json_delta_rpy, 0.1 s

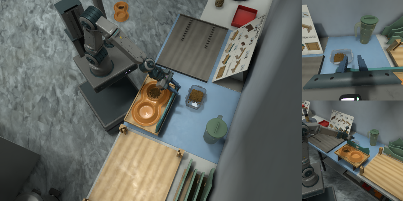R 575 237 204, 71 39 -59, 51 -86 5, 30. Base. Camera 1022 -195 1502, -34 20 -92, 57 82 -4

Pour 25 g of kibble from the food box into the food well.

{"arm": {"position": {"x": 1.1, "y": 16.8, "z": -2.1}, "rotation": {"roll": -0.8, "pitch": -0.2, "yaw": 0.2}}}
